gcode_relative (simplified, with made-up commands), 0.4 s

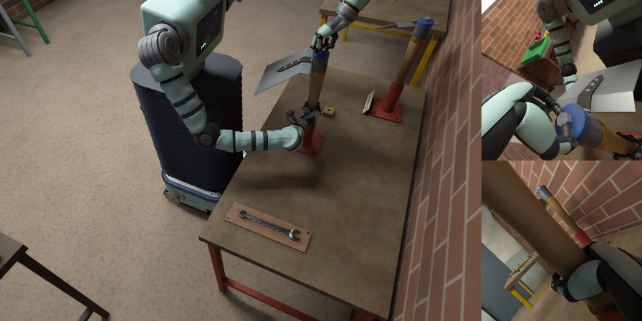R 496 35 845, -47 88 0, 88 47 0, 0, tips 13 39 102, 18 47 103, 3 38 103. L 516 -1 1081, 0 -1 -100, 63 78 -1, 6, tips 14 -26 90, 15 -52 92, 6 -37 53. Base. Camera 674 -906 1657, -28 56 -78, 91 42 -3

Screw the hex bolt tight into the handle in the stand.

T1 G91 G1 X0.0 Y0.4 Z0.0
T2 G91 G1 X0.1 Y1.0 Z-0.1 A0.0 B-0.2 C7.4 S7.0
T2 M100 (thumb) -1.7 11.3 5.2
T2 M100 (index) -2.0 -13.7 7.1
